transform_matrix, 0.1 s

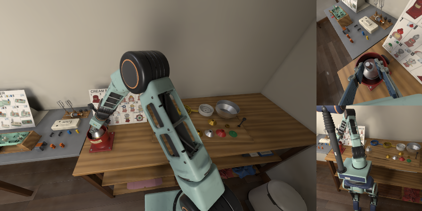R 485 477 166, 22 54 -81, 93 -38 0, 40. Base. Camera 3 126 760, 74 -8 -67, -11 -99 0
matrix: 0.308 0.926 0.218 0.485 0.752 -0.378 0.540 0.477 0.583 -0.002 -0.813 0.166; gripper: 0.040
base: 0.000 0.000 0.000

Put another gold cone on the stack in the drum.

matrix: 0.308 0.926 0.218 0.485 0.752 -0.377 0.540 0.477 0.582 -0.003 -0.813 0.166
